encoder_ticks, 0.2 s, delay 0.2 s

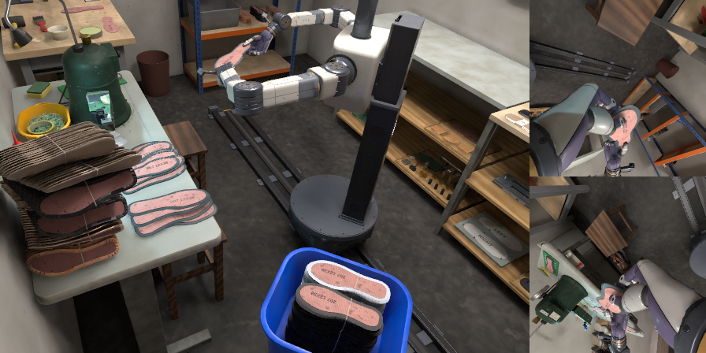R joints 82 57 -83 110 -86 38 -20, 592 -98 918, 44 90 1, 13 -5 -99, 0, tips 15 36 125, 21 50 126, 4 51 125, -13 48 122, -28 49 110. L joints 91 57 -103 108 -71 20 -28, 599 96 892, 47 -87 12, -10 9 99, 0, tips 15 -37 125, 20 -52 126, 4 -52 124, -13 -49 121, -28 -51 109. Torso joints 538. Base. Camera -236 1547 1706, 29 -70 -65, -90 -43 6
2976,2702,1101,3298,1065,2476,1824,0,15,36,125,21,50,126,4,51,125,-13,48,122,-28,49,110,3081,2697,879,3276,1239,2274,1728,0,15,-37,125,20,-52,126,4,-52,124,-13,-49,121,-28,-51,109,538,0,0,2048

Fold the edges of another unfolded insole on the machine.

2976,2702,1101,3299,1065,2475,1825,18,15,24,124,21,66,126,4,63,125,-13,64,122,-28,63,109,3081,2697,879,3276,1238,2274,1728,0,16,-53,119,21,-47,123,4,-52,124,-13,-48,121,-28,-51,109,538,0,0,2048
